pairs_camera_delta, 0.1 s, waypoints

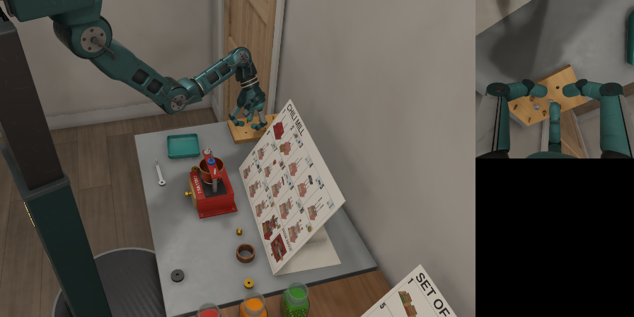R 36 -116 1548, -8 72 69, -73 -52 45, 28, tips 0 -22 136, 19 11 136, -19 11 136. Base. Camera 1025, 3 -74 -67

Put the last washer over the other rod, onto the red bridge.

position x=-1 y=+15 z=+13 grip=-1 thumb thumb_x=+0 thumb_y=+0 thumb_z=+0 index index_x=+0 index_y=+0 index_z=+0 middle middle_x=+0 middle_y=+0 middle_z=+0 | base forward=+0 left=+0 turn_left=+0.0
